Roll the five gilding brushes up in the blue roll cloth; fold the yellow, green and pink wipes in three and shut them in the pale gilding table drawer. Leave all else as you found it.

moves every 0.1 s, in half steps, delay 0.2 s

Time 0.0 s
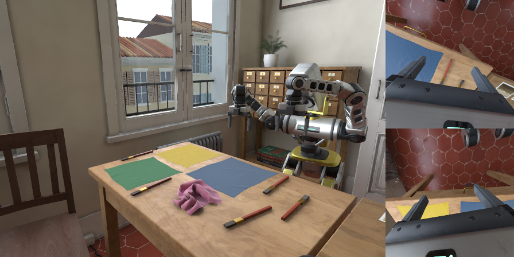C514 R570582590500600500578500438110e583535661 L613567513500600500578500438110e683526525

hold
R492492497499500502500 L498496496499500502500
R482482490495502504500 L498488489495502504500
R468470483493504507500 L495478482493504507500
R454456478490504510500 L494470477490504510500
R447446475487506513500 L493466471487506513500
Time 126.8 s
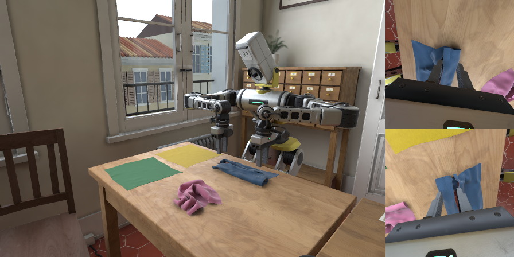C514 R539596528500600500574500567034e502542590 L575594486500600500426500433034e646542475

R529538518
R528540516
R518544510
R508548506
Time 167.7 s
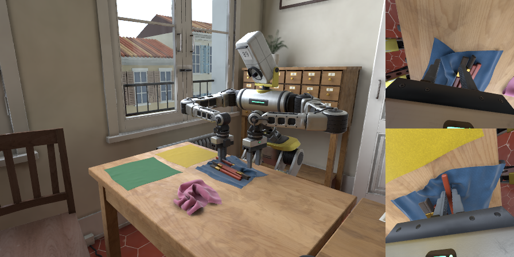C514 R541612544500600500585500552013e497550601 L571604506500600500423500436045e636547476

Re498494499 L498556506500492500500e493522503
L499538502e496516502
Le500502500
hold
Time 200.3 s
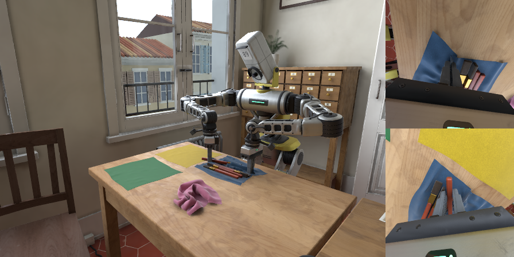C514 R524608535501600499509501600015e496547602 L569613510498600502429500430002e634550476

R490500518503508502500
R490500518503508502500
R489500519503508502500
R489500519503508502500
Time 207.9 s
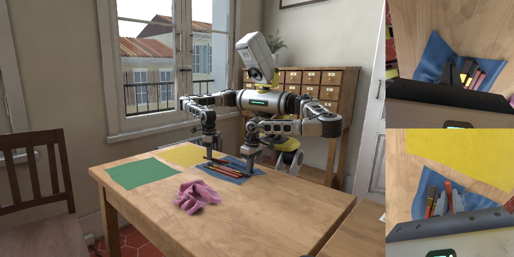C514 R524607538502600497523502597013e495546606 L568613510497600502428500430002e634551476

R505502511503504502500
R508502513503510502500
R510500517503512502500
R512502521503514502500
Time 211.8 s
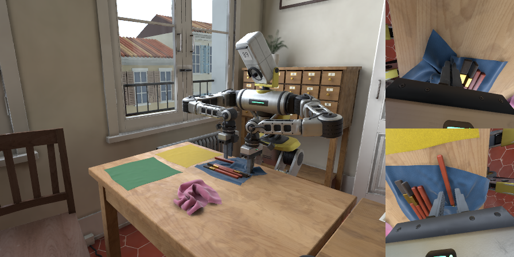C514 R548606542499600501571500571025e500547595 L569613510498600502428500430002e634551476

hold
hold
hold
hold
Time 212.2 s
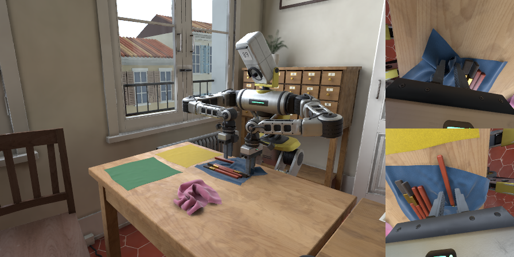C514 R548606542500600501571500571025e500547595 L569613510498600502428500430022e634551476

hold
R502502497 L500478500498502499500
R505502493 L497454498498504496503
R508504491 L480450491498504496500
R509504487500500500497 L456458482497504498500
R509506487 L430474474
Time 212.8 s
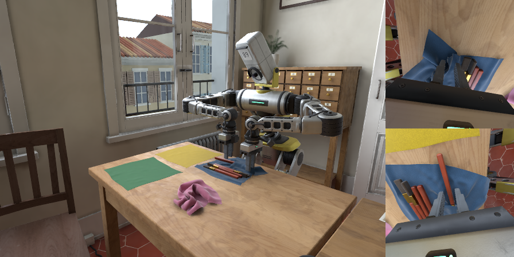C514 R549607541500600501571500571025e501547593 L568607509499600501427500431025e632547476

R510506490 L415490468
R507510490 L409498467
R506512492500498500500 L409500469500500500500
R505514496 L409504491e427496532
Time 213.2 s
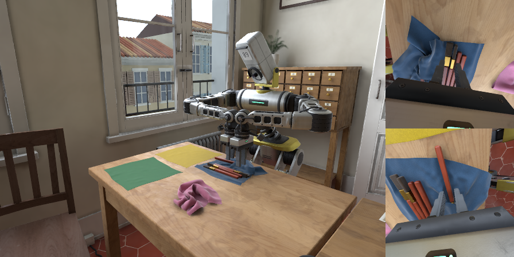C514 R551608539499600501571500571022e502548591 L552602503500600500426500433025e618546479

R502514497 L413508513e421500541
R501512498 L432508521e442502535
R501510498 L456508521
L478506511
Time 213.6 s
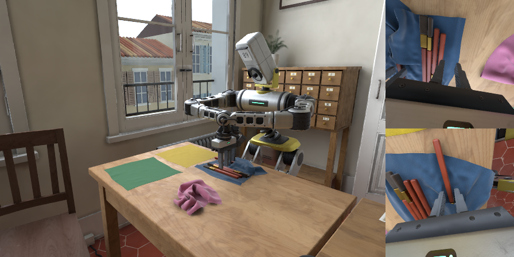C514 R551611538499600501570500571022e503550590 L533603503501600500426501433025e602546487

hold
L500502500
hold
hold
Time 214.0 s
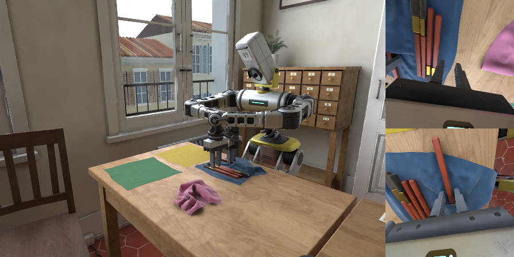C514 R552612537499600501570500571022e503551590 L529604505500600500426500433025e599546489

hold
R500500500500500500489
hold
hold
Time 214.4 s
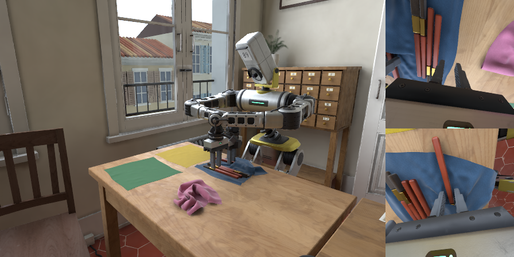C514 R552612537499600501570500571012e503551590 L529604505500600500426500433025e599546489

hold
R500500500500500500494
R500500500500500500494
R500500500500500500494
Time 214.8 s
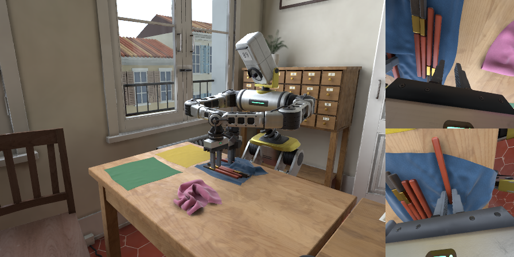C514 R552612537499600501570500571011e503551590 L529604505500600500426500433025e599546489

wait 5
L497538508500500500503
L495570514
L498552511
L499514502
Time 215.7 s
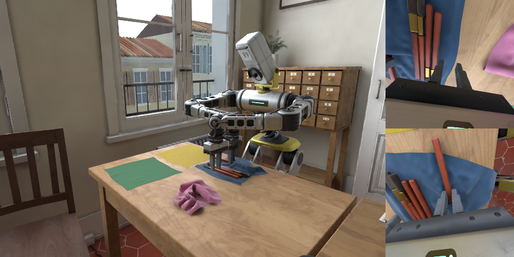C514 R552612537499600501570500571011e503551590 L528612506500600500426500433028e598550490

hold
hold
L500500500
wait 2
L500502500
L500504500
L500506500
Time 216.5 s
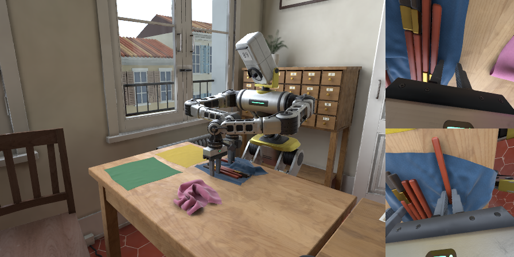C514 R552612537499600501570500571011e503551590 L528613506500600500426500433028e598551490

L500508500
L502510501500500500492
L505508503
L508508506501500498490
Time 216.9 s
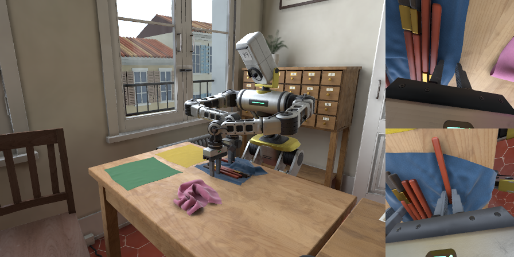C514 R552612538499600501570500571011e503550590 L528614506500600500426500432027e598552490

L508508506
L507508505500500500493
L507508505
L507508505501500498497
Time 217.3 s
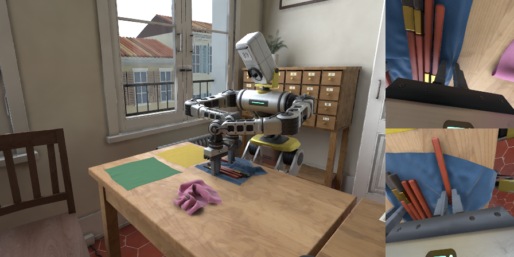C514 R552612538499600501570500571011e503551590 L529614507499600500426499432010e599552490

L508508506
L507506505501500498495
hold
L502508501
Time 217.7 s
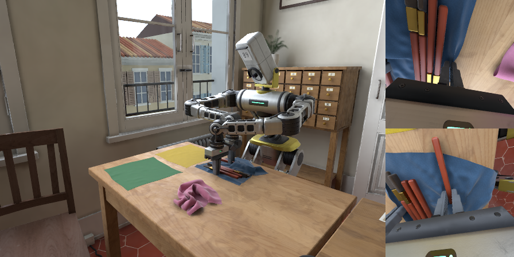C514 R552612538499600501570500571011e503551590 L530614508500600500426500432002e600552489

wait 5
L502506501
L500502500
L497500498
L495500494
L493500493
L491500492
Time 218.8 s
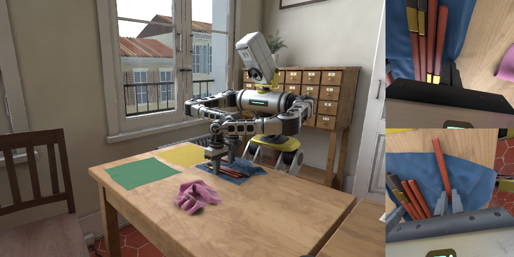C514 R552612538499600501570500571011e503551590 L530614508500600500426500432002e599552490

L491500492
L491500492
L490500493
L490500493
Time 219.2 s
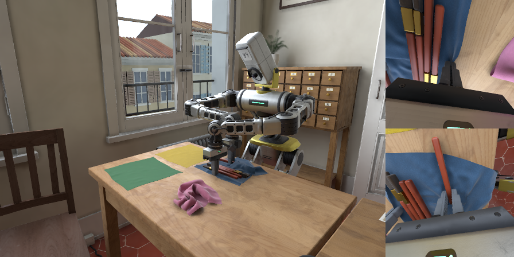C514 R552612537499600501570500571011e503550590 L528614506500600501426501432002e598552491

L491500492
L491500489
L489500488
L488500489497500501500
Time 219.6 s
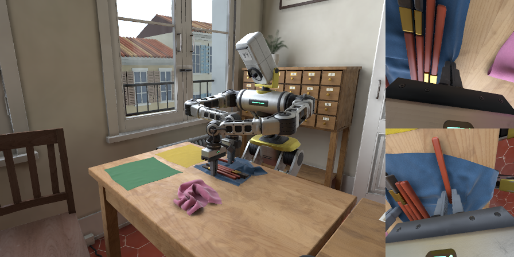C514 R551612537499600501571500571011e503550590 L526614505501600501426501433002e597552492

L486500488
L487500487
L487500484
L485500483
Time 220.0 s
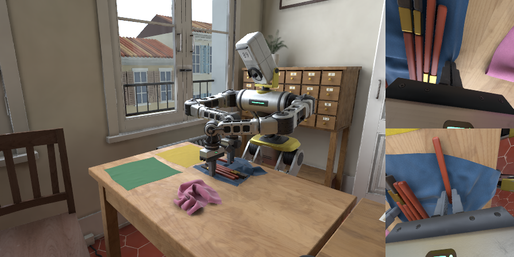C514 R550612537498600500571501570011e503550590 L525614504502600501426502433002e595552493

L484500481
L484500481
L485500480
hold
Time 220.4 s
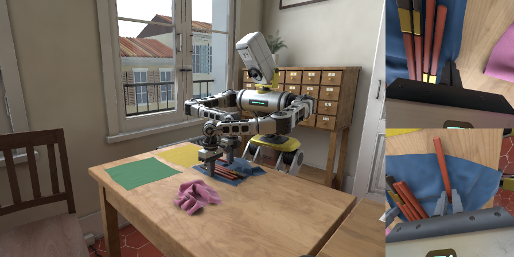C514 R550612536497600499572502569012e503550590 L523614503503600502426504433002e593552494

hold
hold
hold
hold
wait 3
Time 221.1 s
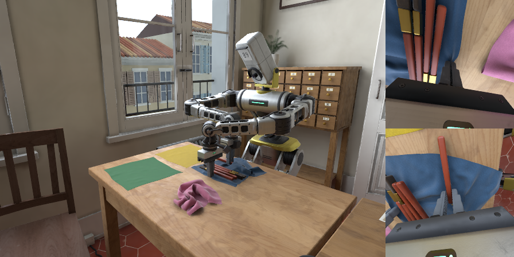C514 R550612536497600499572503569013e503550590 L523614502503600502426504433002e593552495

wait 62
L490500483
L489498480
L489494478
L485492475
